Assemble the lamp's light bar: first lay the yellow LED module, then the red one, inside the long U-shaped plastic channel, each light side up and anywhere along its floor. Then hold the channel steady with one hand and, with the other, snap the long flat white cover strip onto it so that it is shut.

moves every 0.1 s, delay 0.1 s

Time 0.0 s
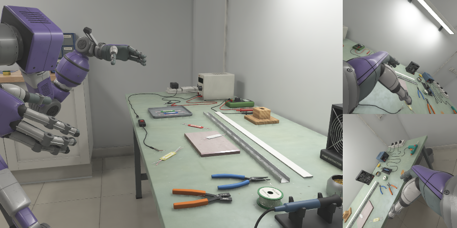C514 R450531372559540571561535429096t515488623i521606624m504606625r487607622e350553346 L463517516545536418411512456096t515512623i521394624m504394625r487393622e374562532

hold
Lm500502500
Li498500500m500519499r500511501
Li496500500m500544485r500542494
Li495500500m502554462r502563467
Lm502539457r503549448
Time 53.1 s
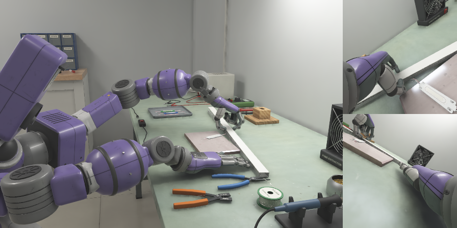C514 R532599436538590522589458520026t555604574i526640601m505650605r482644597e430573379 L556583507504599489400504495013t517473607i517435609m507455562r490457556e457550525

R501500501m499500501
R501500500m499499501
Rm499498502
hold
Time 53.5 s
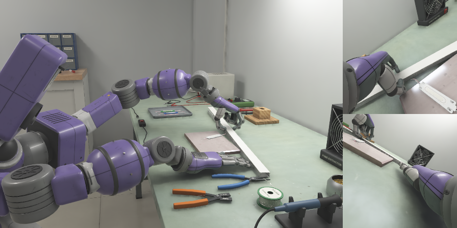C514 R533599437538590522588458520026t555604574i526640601m504650606r482644597e430573380 L556583506505599489400504495013t517473607i517435609m507455562r490457556e457550525

hold
L500501500500500499500
L500501500499500498500
L499502500
Rm500499501 L499502500
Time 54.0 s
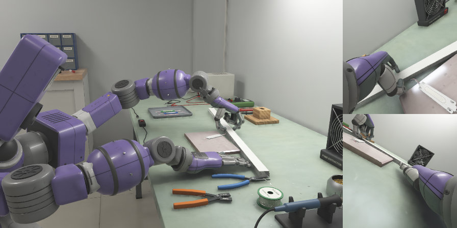C514 R533599437538590522588458520026t555604574i526641601m504649606r482644597e430573380 L556584506506599489400505495013t517472607i517435609m507455562r490457556e457550525

L500502500
hold
R500500500m500499501 L500503500499500500500
hold
hold
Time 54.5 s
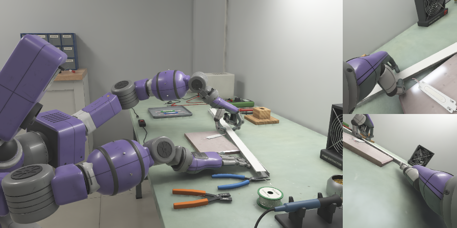C514 R533599437538590522588458520026t555604574i526641601m504650606r482644598e430573380 L556584506507599488400506495013t517472607i517435609m507455562r490457556e456551526

L500501500
L500499500
R499500500 L500496500
R497500499 L500493500500499500500
L500493500501499500500
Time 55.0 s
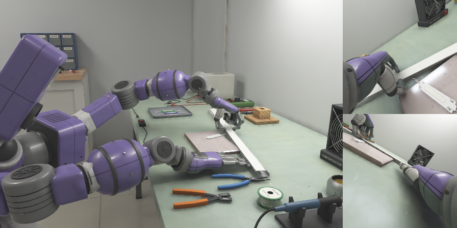C514 R532599437538590522588458520026t555604574i526641601m504650606r482644597e430573380 L556584506506599487400506495012t517472607i517435609m507455562r490457556e456551526

R499500500 L499496500501499500500
hold
Rm500499500
R500500500
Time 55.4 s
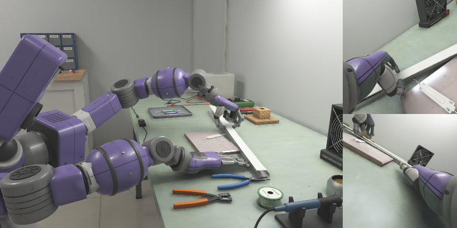C514 R532599437538590522588458520026t555604574i526641601m504649606r482644597e430573379 L555582507507599488400506493012t517472607i517435609m507455562r490457556e456550526

hold
hold
Rm500500501 L500500500500499500500
Rm500501500
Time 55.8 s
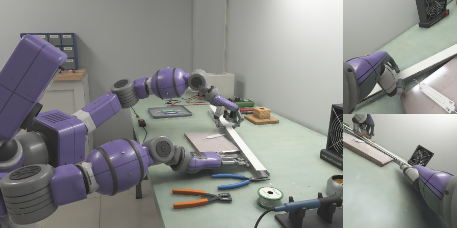C514 R532599437538590522588458520026t555604574i526641601m504649606r482644597e430573379 L555582507507599488400506493012t517472607i517435609m507455562r490457556e456550526

L500500499500499499500
L501501499500499499500
hold
L500501500500499500500
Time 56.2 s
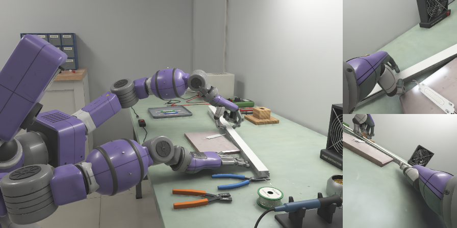C514 R532599437538590522589458520026t555604574i526641601m504650606r482644597e430573379 L556582506508599488401507492012t517472607i517435609m507455562r490457556e456550526

hold
hold
hold
L500501500
L500503501
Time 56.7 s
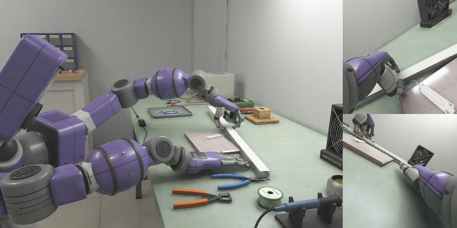C514 R532599437538590522589458520026t555604574i526641601m504650606r482644597e430573379 L556582506508599488401507491012t517472607i517435609m507455562r490457556e456550526

L500504501
L500503500
L500502500499500500500
L500502500
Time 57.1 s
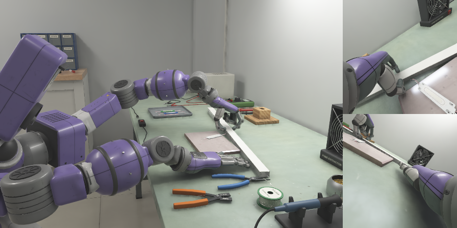C514 R532599437538590522589458520026t555604574i526641601m504650606r482644597e430573379 L556584506508599488401507491012t517472607i517435609m507455562r490457556e456550526

L500502500
L500502500
L500502500499500500500
hold
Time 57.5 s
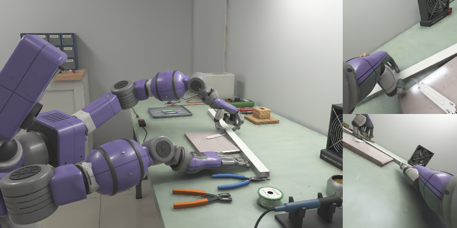C514 R532599437538590522589458520026t555604574i526641601m504650606r482644597e430573379 L556584506508599487401507491012t517472607i517435609m507455562r490457556e456551527

hold
L500501500t500493497i502509495
Lt500498499i501503499
Lt500501500i500499500
Lt500502500
Lt499503500i499498500
L500500500t499503500i499497500
Li499496500
